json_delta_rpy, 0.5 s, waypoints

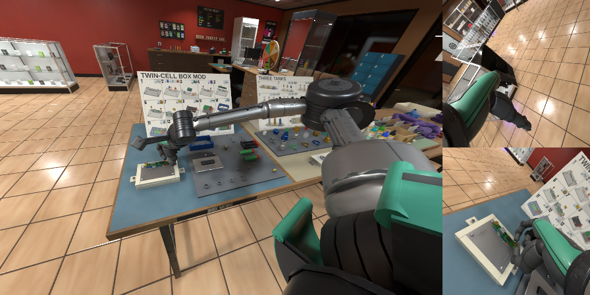R 534 -194 35, 5 1 -100, 100 -4 5, 3, tips 15 34 105, 23 59 108, 7 45 72, -9 41 65, -21 40 59. L 477 360 298, 0 0 -100, -85 -53 0, 96, tips 15 12 123, 21 -106 124, 4 -106 125, -13 -107 122, -28 -104 102. Base. Head -40 30. Camera 130 -58 400, 59 -56 -59, -64 -76 9

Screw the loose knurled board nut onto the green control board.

{"right": {"position": {"x": 0.2, "y": -0.2, "z": 0.2}, "grip": 0.00, "thumb": {"thumb_x": -1.1, "thumb_y": 7.8, "thumb_z": -1.0}, "index": {"index_x": -0.3, "index_y": -10.2, "index_z": -1.8}, "middle": {"middle_x": 0.0, "middle_y": 0.0, "middle_z": -0.8}, "ring": {"ring_x": 0.0, "ring_y": 0.0, "ring_z": 0.2}, "little": {"little_x": 0.7, "little_y": 0.0, "little_z": -0.7}}, "left": {"position": {"x": 0.1, "y": 0.1, "z": -0.1}}, "base": {"forward": 0.1, "left": -0.1, "turn_left": 0.0}}
